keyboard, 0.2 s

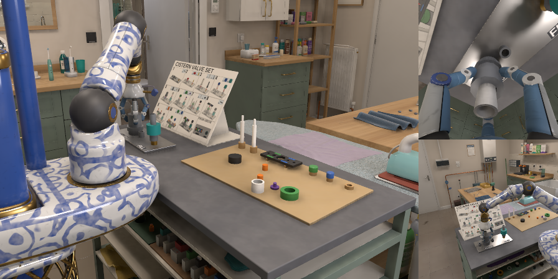R -294 431 1538, -1 100 2, -72 1 -69, 47, tips 0 -32 146, 26 15 146, -29 16 146. Base. Camera 503, 0 32 95, 100 0 0

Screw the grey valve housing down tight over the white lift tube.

> f1 e6 x15 thumb 0 5 -3 index -4 -3 -3 middle 5 -4 -4
